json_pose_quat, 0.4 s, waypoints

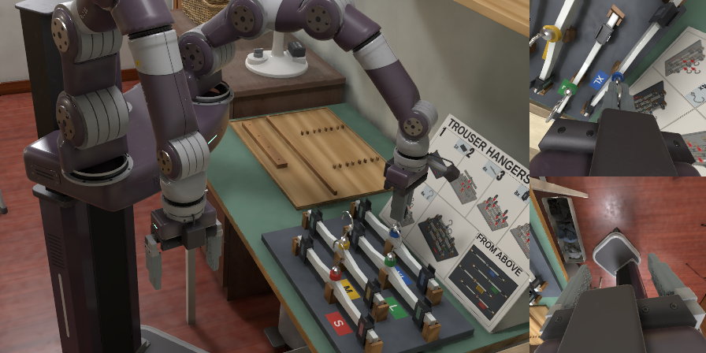R 311 -278 211, 0 0 -100, -52 -85 0, 94. L 552 184 139, 0 0 -100, 23 97 0, 7. Base. Camera 780 -980 931, -36 76 -53, 89 46 6
{"right": {"position": [0.311, -0.278, 0.211], "rotation": [0.001, -0.962, 0.271, 0.002], "gripper": 0.094}, "left": {"position": [0.552, 0.184, 0.139], "rotation": [0.001, 0.115, 0.993, 0.000], "gripper": 0.007}, "base": [0.000, 0.000, 0.000]}

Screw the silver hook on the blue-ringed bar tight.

{"right": {"position": [0.310, -0.278, 0.211]}, "left": {"rotation": [0.000, 0.299, 0.954, -0.001], "gripper": 0.000}}
